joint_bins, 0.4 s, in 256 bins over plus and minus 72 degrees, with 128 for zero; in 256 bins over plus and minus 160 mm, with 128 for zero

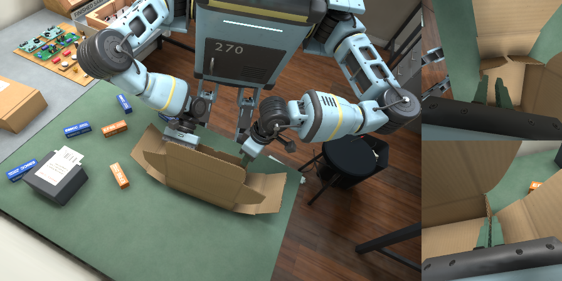R joints 115 19 -143 127 -162 91 -34, 451 -177 50, 80 -17 -58, -21 -98 -1, 2. L joints 103 27 -92 111 78 -81 144, 425 53 118, 6 -10 -99, 85 -51 10, 16. Torso joints 452. Base. Camera 839 -95 777, -58 4 -82, -10 99 12

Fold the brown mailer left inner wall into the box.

128 128 128 128 128 128 128 0 133 147 125 128 123 145 55 37 127 128 128 128
